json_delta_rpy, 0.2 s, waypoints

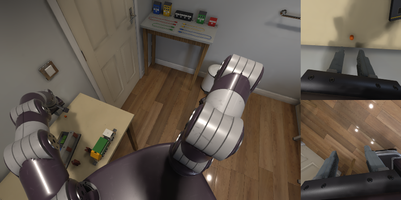R 258 -470 159, 17 -24 -96, -99 -2 -17, 64. L 634 344 85, 23 16 -96, -58 82 0, 33. Base. Camera 9 -26 883, 51 -21 -84, -38 -93 0

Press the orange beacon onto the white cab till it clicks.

{"right": {"position": {"x": -0.7, "y": -0.5, "z": -0.3}, "rotation": {"roll": 0.1, "pitch": 0.0, "yaw": 0.0}}, "left": {"position": {"x": 1.4, "y": 0.8, "z": -17.1}, "rotation": {"roll": 0.3, "pitch": -0.5, "yaw": -0.4}}, "base": {"forward": 0.0, "left": -0.3, "turn_left": 0.0}}
